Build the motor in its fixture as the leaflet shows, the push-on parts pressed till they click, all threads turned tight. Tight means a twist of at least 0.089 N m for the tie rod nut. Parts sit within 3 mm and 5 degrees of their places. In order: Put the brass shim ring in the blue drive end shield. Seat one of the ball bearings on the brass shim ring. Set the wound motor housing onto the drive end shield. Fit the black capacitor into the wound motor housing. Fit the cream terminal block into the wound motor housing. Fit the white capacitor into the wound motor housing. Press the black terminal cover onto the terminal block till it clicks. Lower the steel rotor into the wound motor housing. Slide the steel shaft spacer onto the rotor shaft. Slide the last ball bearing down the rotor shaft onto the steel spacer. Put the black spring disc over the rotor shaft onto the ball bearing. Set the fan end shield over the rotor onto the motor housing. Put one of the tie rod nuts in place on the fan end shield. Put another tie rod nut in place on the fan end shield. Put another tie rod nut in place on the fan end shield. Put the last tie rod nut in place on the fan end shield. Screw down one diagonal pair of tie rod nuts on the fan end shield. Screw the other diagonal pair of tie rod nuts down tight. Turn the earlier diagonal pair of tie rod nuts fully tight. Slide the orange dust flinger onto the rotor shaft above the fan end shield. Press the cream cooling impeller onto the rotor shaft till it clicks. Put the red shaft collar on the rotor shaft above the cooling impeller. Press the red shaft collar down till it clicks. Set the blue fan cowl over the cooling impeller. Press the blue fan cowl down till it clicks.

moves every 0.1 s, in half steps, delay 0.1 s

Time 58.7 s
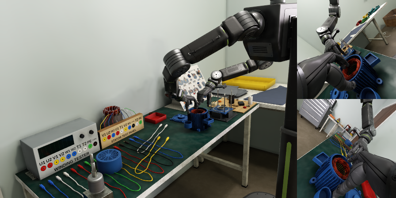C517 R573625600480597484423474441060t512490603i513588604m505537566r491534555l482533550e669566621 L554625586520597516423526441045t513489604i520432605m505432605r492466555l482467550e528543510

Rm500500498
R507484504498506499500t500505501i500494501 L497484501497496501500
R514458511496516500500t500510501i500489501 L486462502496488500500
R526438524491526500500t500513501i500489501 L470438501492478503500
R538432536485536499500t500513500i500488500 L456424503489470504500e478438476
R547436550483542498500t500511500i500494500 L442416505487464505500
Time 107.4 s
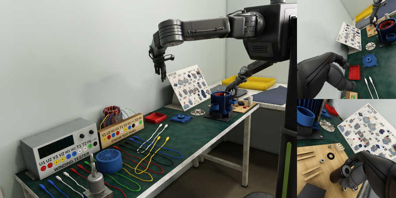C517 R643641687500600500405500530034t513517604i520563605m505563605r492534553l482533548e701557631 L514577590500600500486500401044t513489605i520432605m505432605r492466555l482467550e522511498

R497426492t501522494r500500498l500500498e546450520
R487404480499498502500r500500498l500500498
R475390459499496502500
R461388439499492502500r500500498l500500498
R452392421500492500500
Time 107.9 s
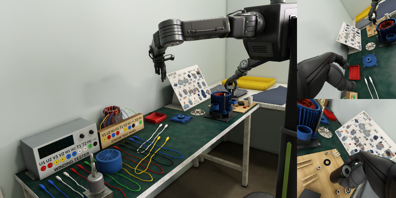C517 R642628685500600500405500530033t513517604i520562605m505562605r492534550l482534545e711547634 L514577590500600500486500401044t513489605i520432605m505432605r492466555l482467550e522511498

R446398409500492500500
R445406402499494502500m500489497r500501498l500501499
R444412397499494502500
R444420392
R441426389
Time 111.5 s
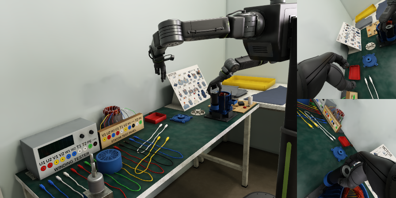C517 R594614617500600500406500534033t513516605i520562605m505562605r491536547l482535543e689560630 L514577590500600500486500401044t513489605i520432605m505432605r492466555l482467550e522511498

R504520497
R503526499
R503530499
R503530499t501523494
R504528500
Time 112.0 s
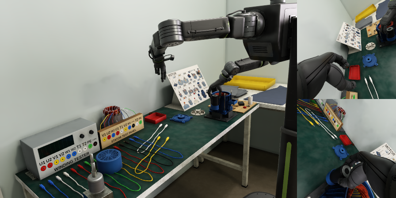C517 R595619616501600500406501533033t513516605i520562605m505562605r491536547l482535543e689562628 L514577590500600500486500401044t513489605i520432605m505432605r492466555l482467550e522511498

hold
R504508500
R503502499
hold
hold
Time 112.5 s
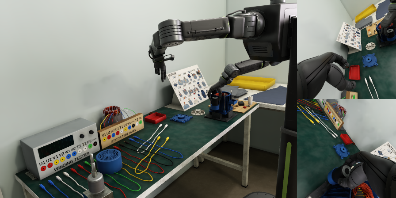C517 R595622616501600500406501533033t513517605i520562605m505562605r491536547l482535543e689563627 L514577590500600500486500401044t513489605i520432605m505432605r492466555l482467550e522511498

hold
Rt500517496i498490498m500492498
Rt500506499i499497499m500497499
Rt500499500i500501500m500501500
Rt500499500m500501500
Rt500498500i500502500m500502500
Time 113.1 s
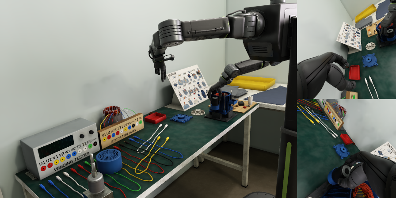C517 R595622616501600500406501534035t513515605i520563605m505563605r491536547l482535543e689563627 L514577590500600500486500401044t513489605i520432605m505432605r492466555l482467550e522511498

Rt500498500i500502500m500502500
Rt500494500i500506500m500505500r500499501l500500501
Rt500494500i500506500m500506500l500499503
Rr500498505
Rr500499504l501499505
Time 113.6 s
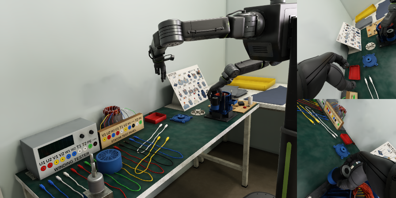C517 R595622617501600500406501534044t513511605i520568605m505567605r491536547l482535543e689563627 L514577590500600500486500401044t513489605i520432605m505432605r492466555l482467550e522511498

R503494499t499499500
R503472499r500500502l501499503
R503448499l500500501
R503432499r500500502l500500501
R503430499
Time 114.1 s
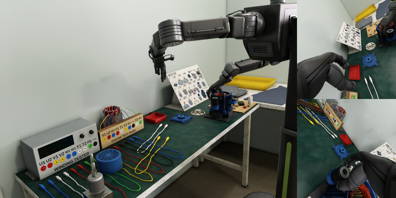C517 R595619616501600500406501534051t512507605i520571605m505570605r491534553l482533549e689562628 L514577590500600500486500401044t513489605i520432605m505432605r492466555l482467550e522511498

R503450499r500500502e498480517
Re498486513
hold
Rr500500501
hold
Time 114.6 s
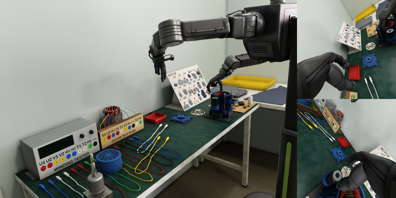C517 R595609616501600500406501534051t512507605i520571605m505570605r491534555l482533550e689559631 L514577590500600500486500401044t513489605i520432605m505432605r492466555l482467550e522511498

hold
R503498499
L503496499e497494505
R503496499 Le497492505
hold
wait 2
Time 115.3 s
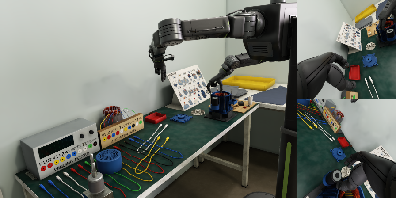C517 R595609616501600500406501534051t512507605i520571605m505570605r491534555l482533550e689558631 L514577590500600500486500401044t513489605i520432605m505432605r492466555l482467550e522510498

hold
B502506500
B506516500
B511529500
B514539500
B517548501
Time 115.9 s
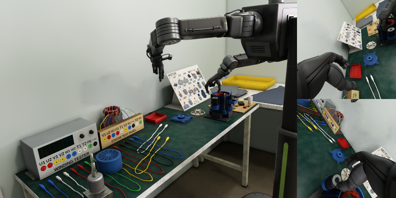C517 R590609615500600500406500534051t512507605i520571605m505570605r491534555l482533550e682558630 L509576589499600500486500401044t513489605i520432605m505432605r492466555l482467550e515510497

B519553501
B520555501
B520553500
B518549500
B515542500
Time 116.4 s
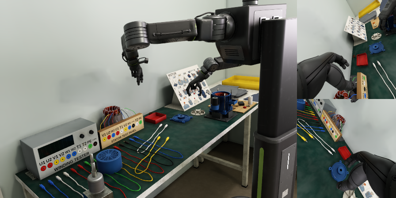C517 R559609608501600500406501533051t512507605i520571605m505570605r491534555l482533550e653558623 L478577581500600500487500401044t513489605i520432605m505432605r492466555l482467550e487510489

B512533501
B508522501
hold
hold
hold
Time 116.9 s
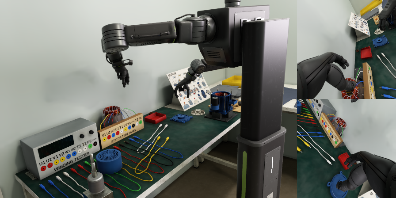C517 R542609604502600500406501533051t512507605i520571605m505570605r491534555l482533550e638558619 L461578577500600500487500401044t513489605i520432605m505432605r492466555l482467550e471510485

hold
hold
hold
hold
hold
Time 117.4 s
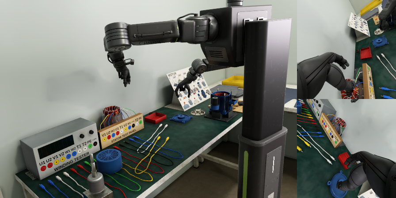C517 R543609604501600500406501533051t512507605i520571605m505570605r491534555l482533550e637558619 L463577577500600500487500401044t513489605i520432605m505432605r492466555l482467550e471510485

hold
hold
hold
hold
R506480505500508500500t500499500i500501500m500502500
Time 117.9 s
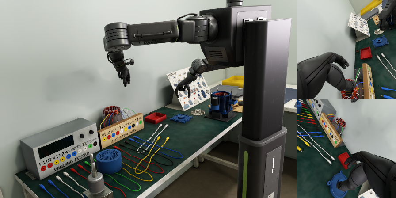C517 R544609604501600500406501533051t512507605i520571605m505570605r491534555l482533550e637558619 L463577577500600500487500401044t513489605i520432605m505432605r492466555l482467550e471510485

R514464516500518500500
R528462534499530497500
R539474548497538496500
R547490559498544495500
R551504565498546495500
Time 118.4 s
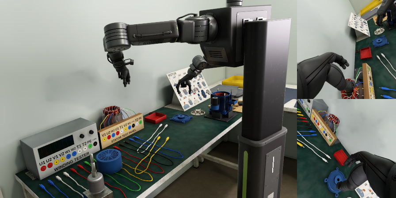C517 R547604608502600499411502546053t512507605i520572605m505572605r491534555l482533550e640557620 L463577577500600500487500401044t513489605i520432605m505432605r492466555l482467550e471510485

R556512567500546496500
R561518572500546496500e536492500
R565522576501546494500
R570524581501548494500
R573526583501548494500
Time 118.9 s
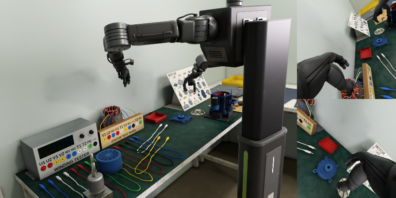C517 R558606623505600497432506573053t512507605i520572605m505572605r491534555l482533550e648556619 L463577577500600500487500401044t513489605i520432605m505432605r492466555l482467550e471510485

R577528584503546495500
R580530588503546495500
R583532590503546495500e528488498
R584532592504546493500e522488500
R584532592504546493500e515490501
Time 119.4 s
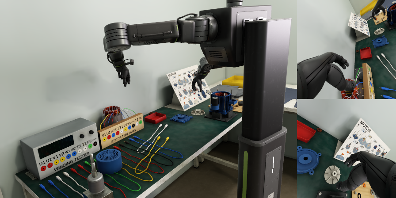C517 R574613642508600495461507592053t512507605i520572605m505572605r491534555l482533550e655554618 L463577577500600500487500401044t513489605i520432605m505432605r492466555l482467550e471510485

R582532591504546493500e509496500
R580532588504548493500e502498501
R577532584504548493500
R570530579504546493500
R565528572504546493500
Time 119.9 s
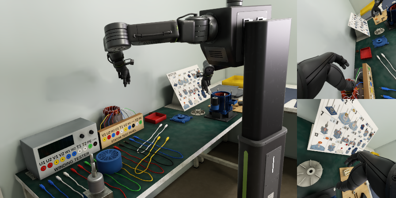C517 R591620661511599494495507600053t512507605i520572605m505572605r491534555l482533550e658553618 L463577577500600500487500401044t513489605i520432605m505432605r492466555l482467550e471510485

R559526567504546491500
R553528559504546491500
R547532554504546491500
R542540550504546491500
R539548543504544493500
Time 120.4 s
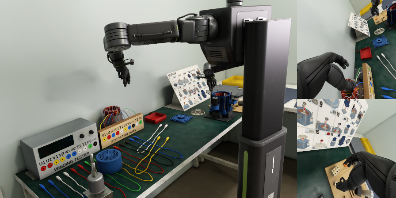C517 R603626676514599491529504596053t512507605i520572605m505572605r491534555l482533550e652555619 L463577577500600500487500401044t513489605i520432605m505432605r492466555l482467550e471510485

R531558533505538494500
R521562521504530495500
R511548510
hold
hold
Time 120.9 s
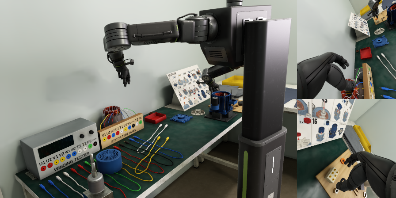C517 R609638683516598489553501585053t512507605i520572605m505572605r491534555l482533550e638560618 L463577577500600500487500401044t513489605i520432605m505432605r492466555l482467550e471510485

hold
hold
hold
hold
R501518498
R501536498
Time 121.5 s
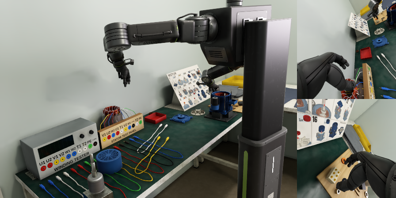C517 R609639683516598490553500585053t512507605i520572605m505572605r491534555l482533550e636560618 L463577577500600500487500401044t513489605i520432605m505432605r492466555l482467550e471510485

R499546497
R499544497501502498500
R499538497
R501532498
R503520499500500500500
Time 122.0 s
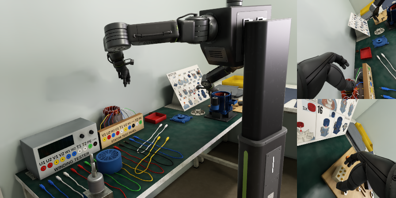C517 R609647683516598490554500584053t512507605i520572605m505572605r491534555l482533550e626562615 L463577577500600500487500401044t513489605i520432605m505432605r492466555l482467550e471510485

hold
R504500497
hold
hold
hold
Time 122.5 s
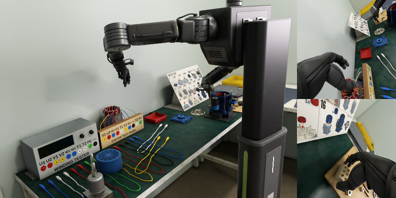C517 R609650683516598490554500584053t512507605i520572605m505572605r491534555l482533550e620562615 L463577577500600500487500401044t513489605i520432605m505432605r492466555l482467550e471510485

R502498496
hold
hold
R503498495
hold
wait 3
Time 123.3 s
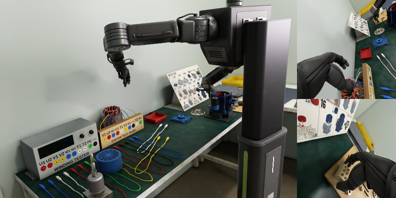C517 R609650683517598490554500584053t512507605i520572605m505572605r491534555l482533550e621562614 L463577577500600500487500401044t513489605i520432605m505432605r492466555l482467550e471510485

Rt500505500i500495500m500495500
hold
Ri500495500m500495500
Rt500504500i500495500m500495500
Rt500504500i500495500m500495500
Rt500504500i500495500m500495500
